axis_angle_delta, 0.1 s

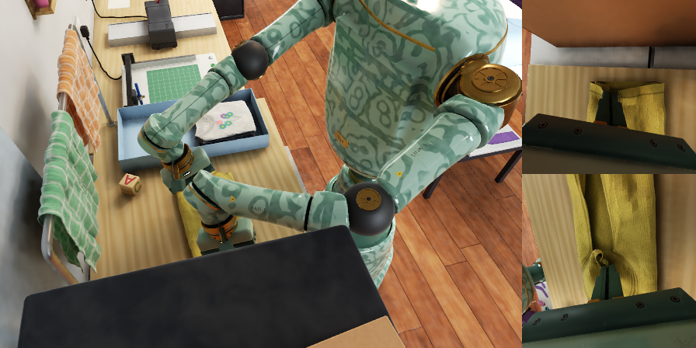R 540 3 43, -32 23 -92, 94 -3 -33, 2. L 545 215 31, -11 41 -91, 90 -33 -27, 2. Base. Camera 678 562 795, -29 -57 -76, -90 44 1

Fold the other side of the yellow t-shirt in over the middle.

right position: 0.5 -0.1 0.0; rotation: 0.19 -0.96 0.19 3.0; gripper: 0.0
left position: 0.6 -0.1 0.0; rotation: -0.34 -0.60 0.72 1.1; gripper: 0.0
base: 0.0 0.0 0.0
